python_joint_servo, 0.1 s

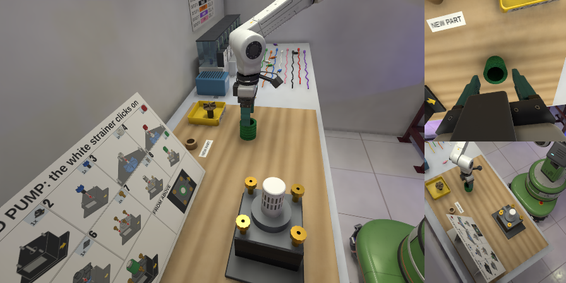R joints 69 92 -116 97 -91 64 -148, 742 -174 95, 0 0 -100, -8 -100 0, 73. Torso joints 446. Base. Camera 691 446 494, 23 -74 -63, -97 -21 -10
arm.servo_j([1.210, 1.607, -2.023, 1.698, -1.594, 1.116, -2.581])
arm.gripper.move(0.073)
torso.move(0.446)
base.move(0.000, 0.000, 0.000)

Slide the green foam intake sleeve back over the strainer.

arm.servo_j([1.206, 1.596, -2.031, 1.689, -1.603, 1.109, -2.581])
